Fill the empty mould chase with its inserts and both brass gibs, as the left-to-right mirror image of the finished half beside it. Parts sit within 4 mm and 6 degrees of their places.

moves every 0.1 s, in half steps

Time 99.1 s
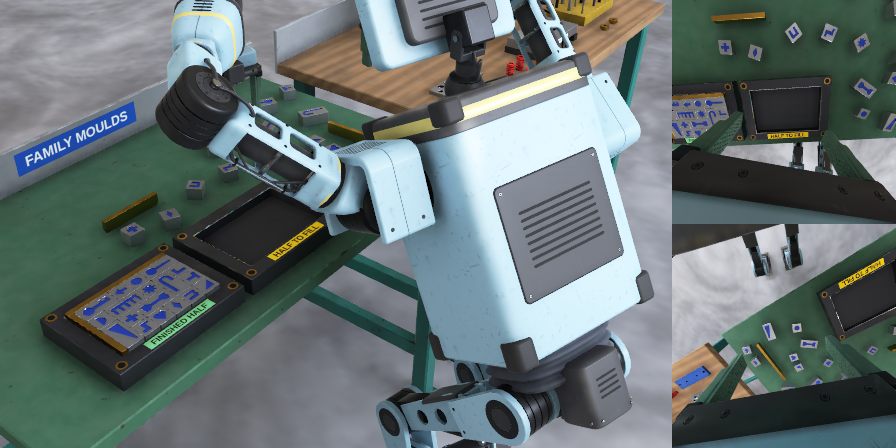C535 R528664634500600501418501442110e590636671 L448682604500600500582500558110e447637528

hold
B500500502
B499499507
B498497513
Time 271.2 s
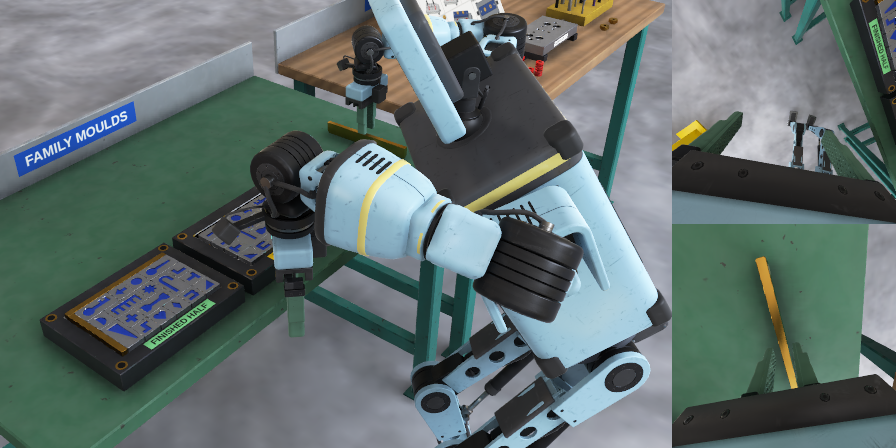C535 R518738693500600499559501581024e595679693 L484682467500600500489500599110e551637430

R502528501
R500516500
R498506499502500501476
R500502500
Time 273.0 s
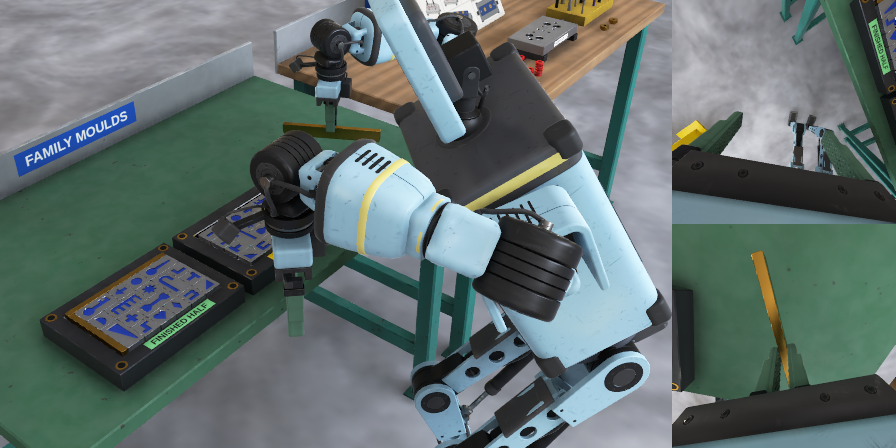C535 R494724668500600500513500599011e567682701 L484682467500600500489500599110e551637430

R417496401499456502500
R417496401500456500500
R418496400500456500500
R421498399499456502500
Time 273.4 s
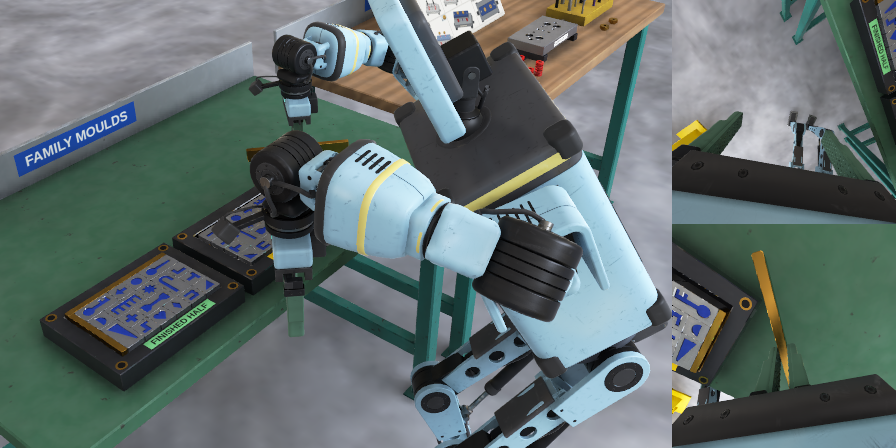C535 R478723649500600500483500599011e535687698 L484682467500600500489500599110e551637430

R422500399499456502500e373516445
R422500399500456500500
R423500398500456500500
R426504397500456500500
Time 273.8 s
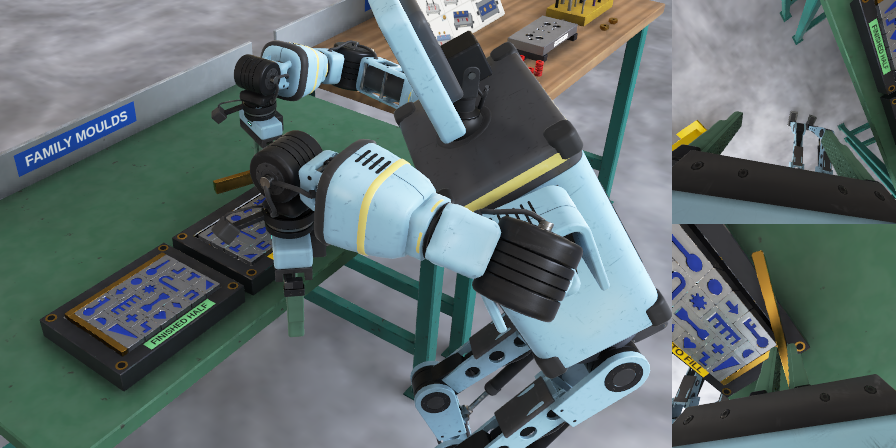C535 R461724627500600500451500587011e508691684 L484682467500600500489500599110e551637430

R433504406499456502500e418490424
R445502423499458502500e439482435
R459498444499466502500e460488453
R473500462499474502500
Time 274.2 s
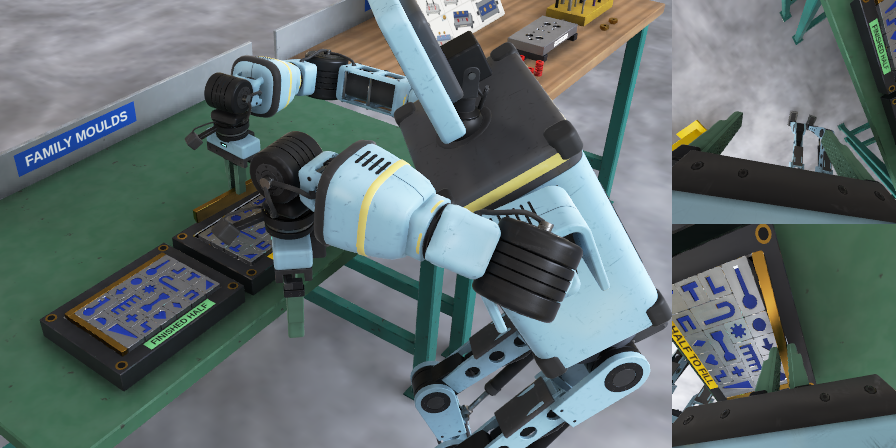C535 R449725609500600500426500568011e494690670 L484682467500600500489500599110e551637430

R485496480499484502500
R494496493500494500500
hold
hold
hold
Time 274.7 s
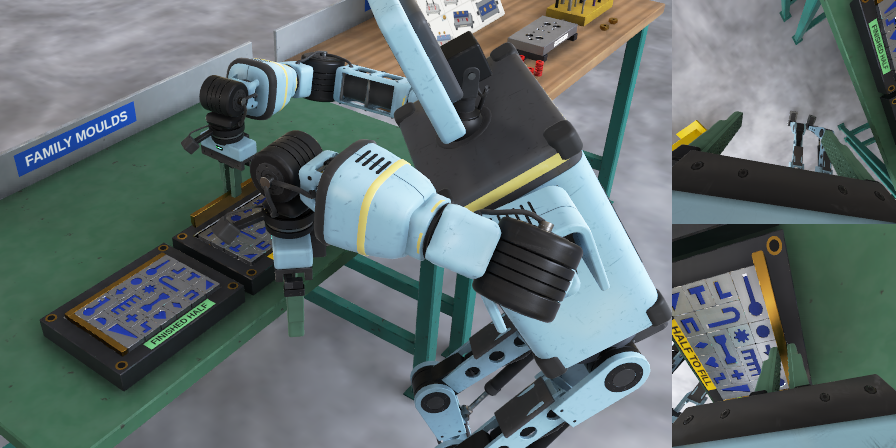C535 R447726606500600500422500562011e492690667 L484682467500600500489500599110e551637430

R503506499
R505514498
R503514499
R501508498
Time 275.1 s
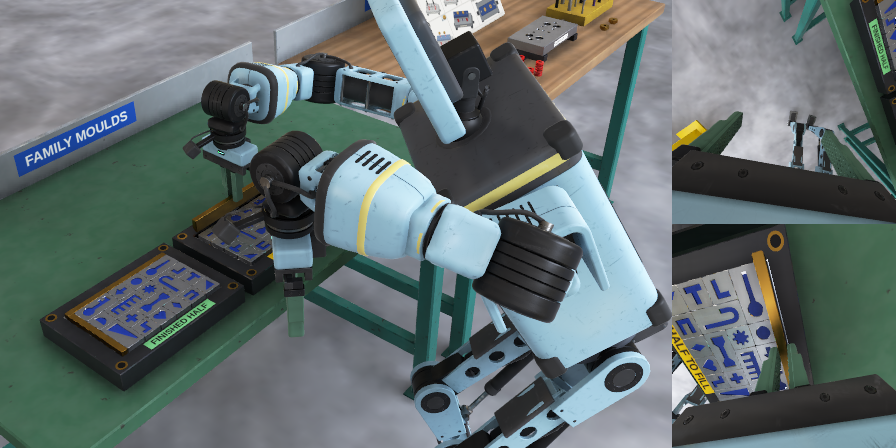C535 R447728606500600500422500562011e492691667 L484682467500600500489500599110e551637430

R503504497
R506500496
R505500498
R503504499
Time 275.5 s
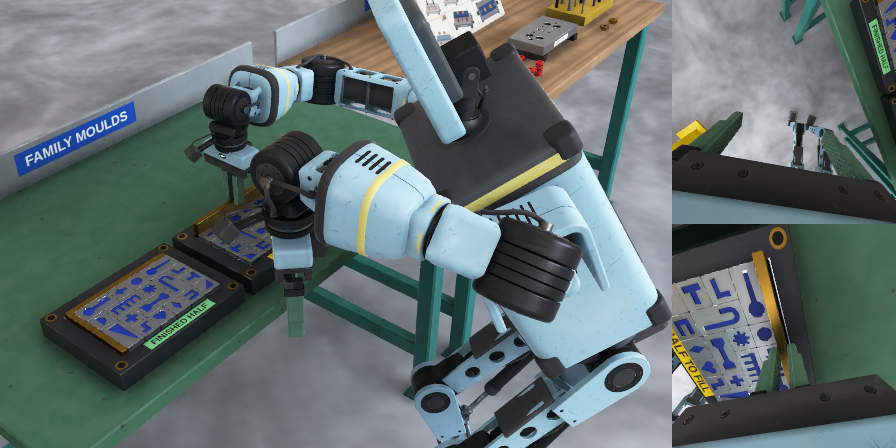C535 R448730606500600500422500562011e492691667 L484682467500600500489500599110e551637430

R500508500
R501510498
R503512499
R503510499
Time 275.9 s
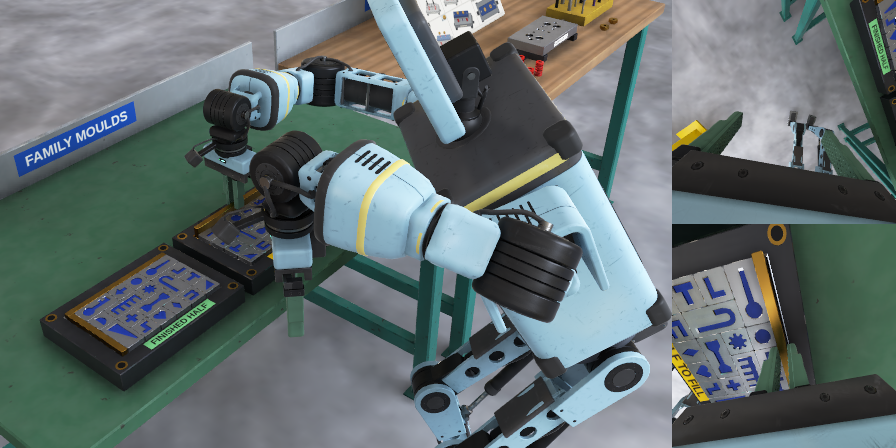C535 R448733606500600500422499562011e492693668 L484682467500600500489500599110e551637430

R503506499
R503504499
hold
R503502499500502500510
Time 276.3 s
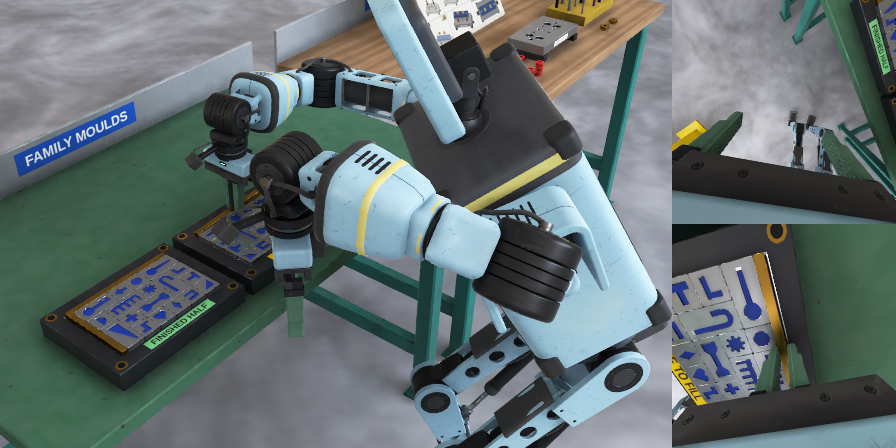C535 R448734606500600500422500562011e492693668 L484682467500600500489500599110e551637430

R503502499500502500507
R503500499
hold
R500498500
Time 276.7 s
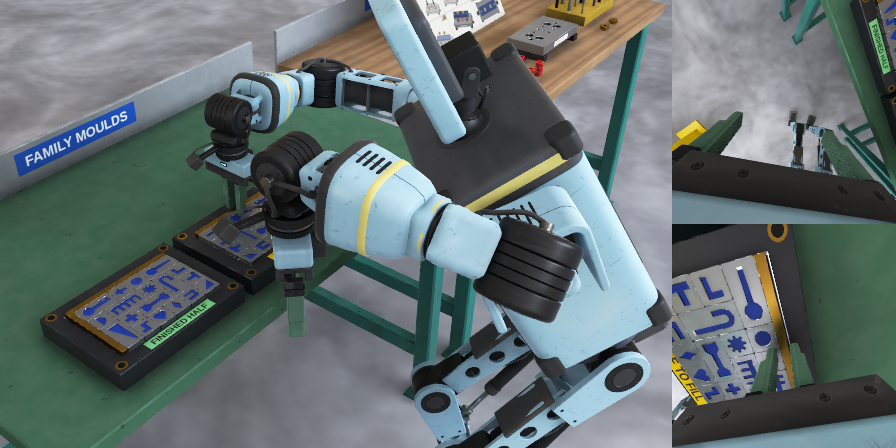C535 R448734605500600500422499563018e492693668 L484682467500600500489500599110e551637430

R500486500
R499472502
R501462507
R503454519498500499540
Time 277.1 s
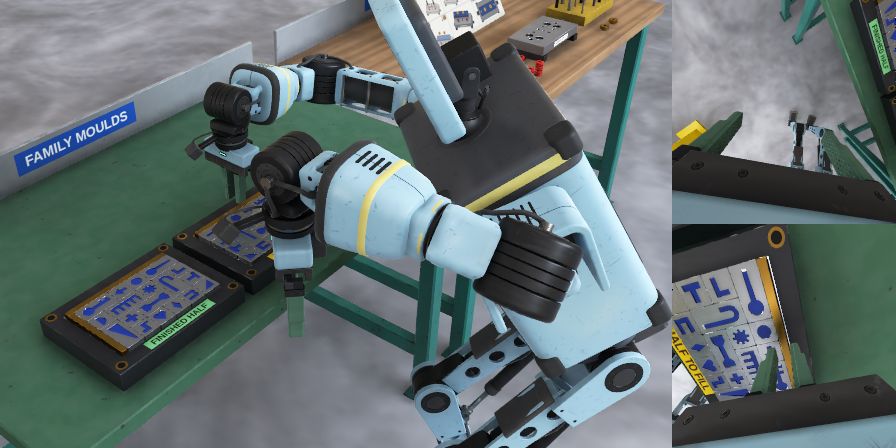C535 R448727607500600500422500563018e492691668 L484682467500600500489500599110e551637430

R508448545500506500540e522464530
R511448568500512500540e537454545
R515454584500520500540
R514464590500524500530
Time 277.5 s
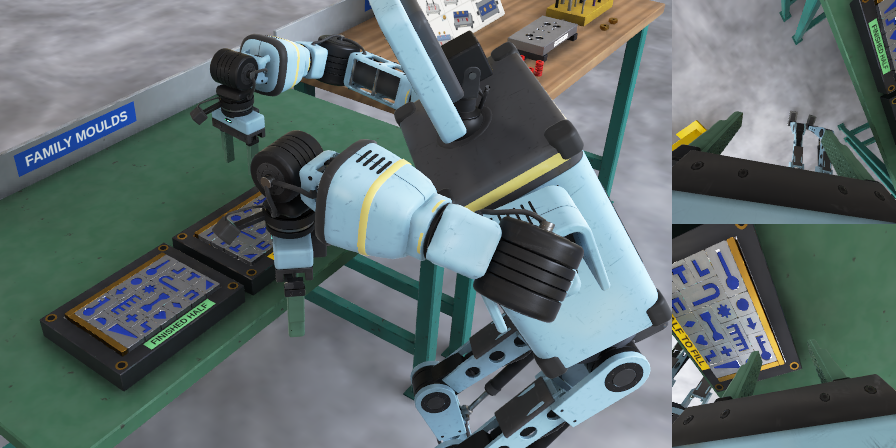C535 R451718620499600500428500569064e500684676 L484682467500600500489500599110e551637430

R514472592501526498500
R515474592501526498500
R515474592500526500500
R515478592500526500500
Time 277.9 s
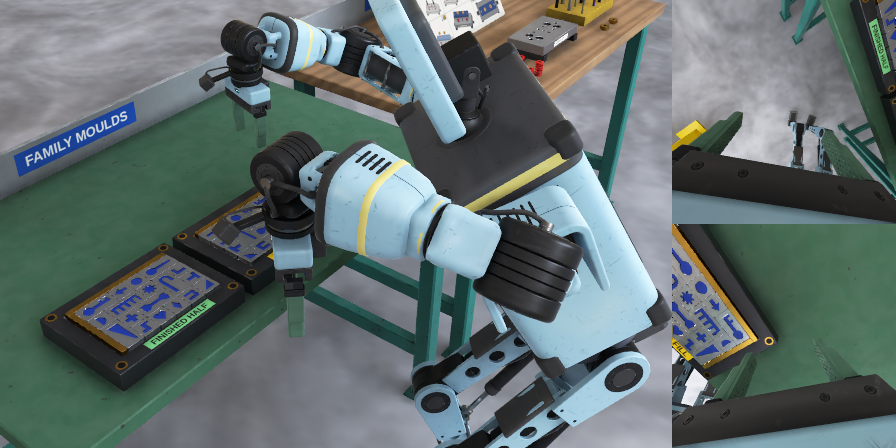C535 R454711643500600500445500584080e511683686 L484682467500600500489500599110e551637430

R514482585500524500500
R514484576501522498500
R510490557503518499500
R505494537502514501500
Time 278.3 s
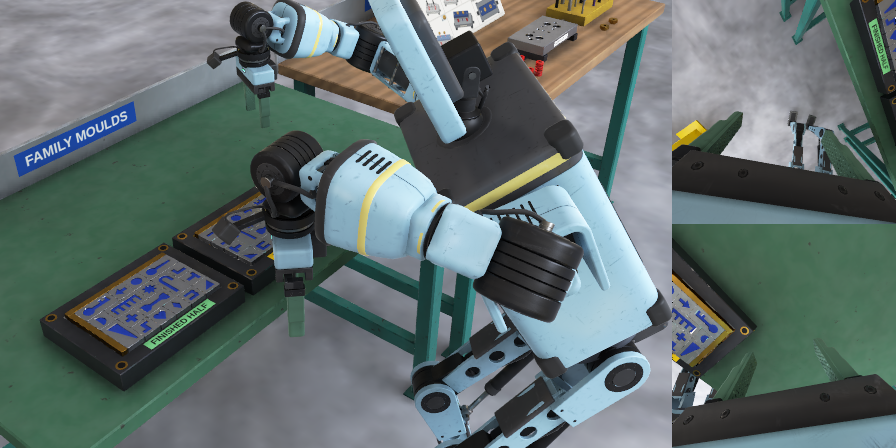C535 R457709656500600500458500591080e519683691 L484682467500600500489500599110e551637430

R503498517
R502500505500502500500
R500500500
hold
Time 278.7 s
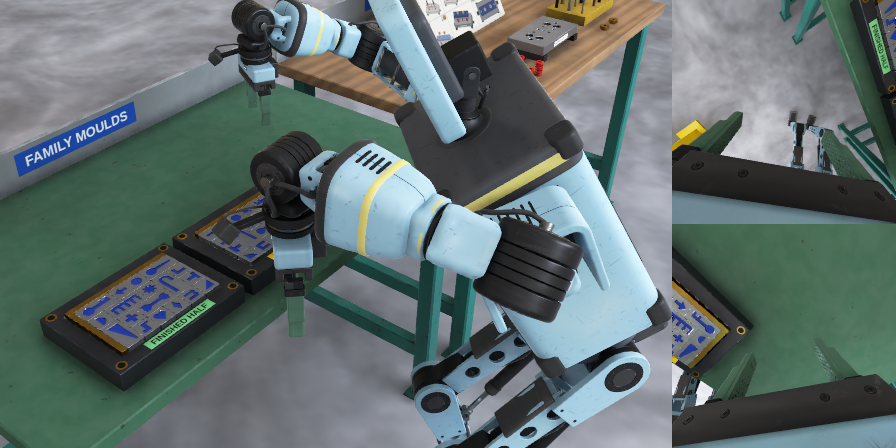C535 R457708659500600500461500592080e521683692 L484682467500600500489500599110e551637430

hold
hold
hold
hold
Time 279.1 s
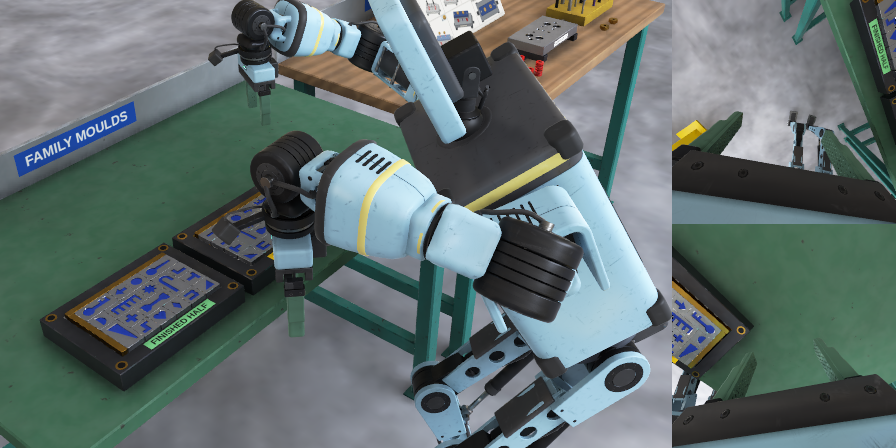C535 R457708659500600500461500592080e521683692 L484682467500600500489500599110e551637430

hold
hold
hold
hold
